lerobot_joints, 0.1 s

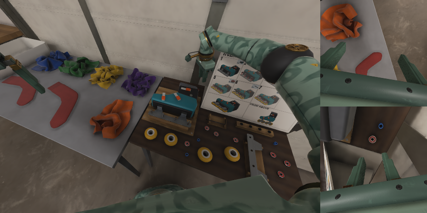R joints 97 29 -99 48 -126 104 -104, 638 -334 901, -3 -16 -99, 100 3 -4, 35. L joints 146 66 -116 117 155 -120 117, 398 320 1108, 0 0 -100, -45 89 0, 110. Torso joints 288. Base. Camera 160 -12 1315, 60 -10 -80, -16 -99 0
{"right_j1.pos": 96.6, "right_j2.pos": 28.9, "right_j3.pos": -98.5, "right_j4.pos": 48.4, "right_j5.pos": -126.1, "right_j6.pos": 103.6, "right_j7.pos": -104.2, "right_grip.pos": 32, "left_j1.pos": 145.9, "left_j2.pos": 66.1, "left_j3.pos": -115.8, "left_j4.pos": 117.5, "left_j5.pos": 155.1, "left_j6.pos": -120.5, "left_j7.pos": 117.0, "left_grip.pos": 100, "t1.pos": 288.2, "forward.pos": 0.0, "left.pos": 0.0, "turn_left.pos": 0.0}

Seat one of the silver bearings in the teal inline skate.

{"right_j1.pos": 91.4, "right_j2.pos": 27.5, "right_j3.pos": -97.1, "right_j4.pos": 46.1, "right_j5.pos": -127.1, "right_j6.pos": 97.9, "right_j7.pos": -95.3, "right_grip.pos": 32, "left_j1.pos": 146.1, "left_j2.pos": 66.1, "left_j3.pos": -115.8, "left_j4.pos": 117.6, "left_j5.pos": 155.2, "left_j6.pos": -120.6, "left_j7.pos": 117.1, "left_grip.pos": 100, "t1.pos": 288.2, "forward.pos": 0.0, "left.pos": -0.1, "turn_left.pos": 0.0}
